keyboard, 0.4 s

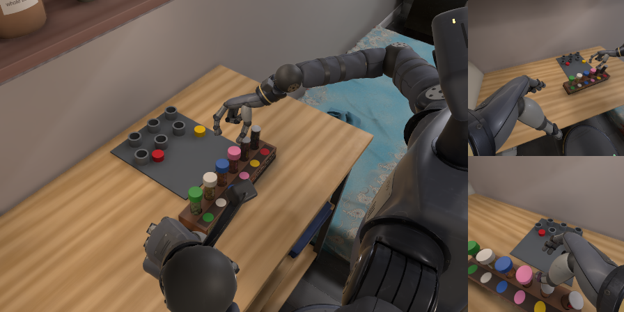R 25 770 843, -26 85 -47, -89 -1 46, 48, tips 15 15 125, 24 78 126, 6 78 125, -9 40 65, -22 39 59. L -23 544 340, 36 86 38, 81 -8 -58, 96, tips 15 12 123, 21 -106 124, 4 -106 125, -13 -107 122, -28 -104 102. Base. Camera 907, 4 71 70, 100 -5 0

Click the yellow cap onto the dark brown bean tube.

R> a39 f34 w65 e15 x1
